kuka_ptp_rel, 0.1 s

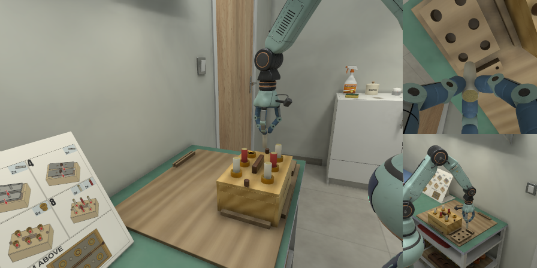R joints 3 26 115 1 34 -50, 442 -25 153, 1 0 -100, 69 73 0, 13, tips 0 -14 146, 13 7 146, -13 7 146. Torso joints 314. Base. Camera 42 701 399, 68 -66 -30, -71 -71 -5

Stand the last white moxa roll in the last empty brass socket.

PTP_REL {A1 -2.28, A2 -1.60, A3 0.14, A4 -0.46, A5 1.73, A6 2.67}
GRIP(0.4)
